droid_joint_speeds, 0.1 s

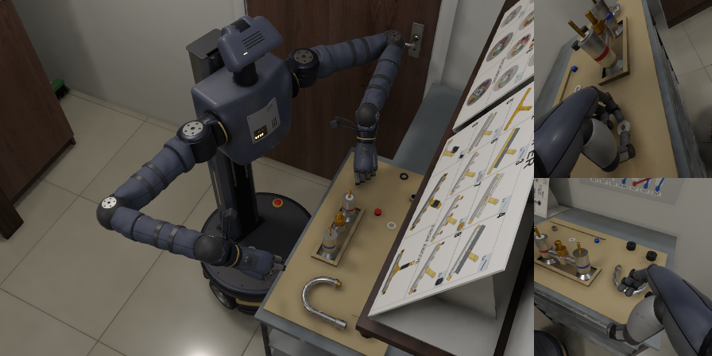R joints 98 86 -92 108 122 -58 1, 457 -311 142, -20 45 -87, 91 41 0, 52, tips 15 13 124, 24 81 125, 6 80 125, -10 40 66, -21 40 59. L joints 83 71 -97 138 64 -47 24, 383 165 10, -1 0 -100, -64 77 0, 8, tips 18 -30 106, 18 -62 108, 6 -44 69, -10 -40 61, -21 -40 55. Torso joints 620. Base. Camera 1143 -833 1556, -49 40 -77, 69 73 -7

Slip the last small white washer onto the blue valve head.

[0.00, 0.00, 0.00, 0.00, 0.00, 0.00, 0.00, 0.45, 0.000, 0.000, 0.000, 0.000, 0.000, 0.000, 0.000, 0.000, 0.000, 0.000, 0.000, 0.000, 0.000, 0.000, 0.000, 0.02, 0.00, 0.01, 0.01, 0.03, -0.02, 0.00, 1.00, 0.000, 0.000, 0.000, 0.000, 0.000, 0.000, 0.000, 0.000, 0.000, 0.001, -0.009, -0.010, 0.000, 0.000, 0.000, 0.000, 0.000, 0.000, 0.00]
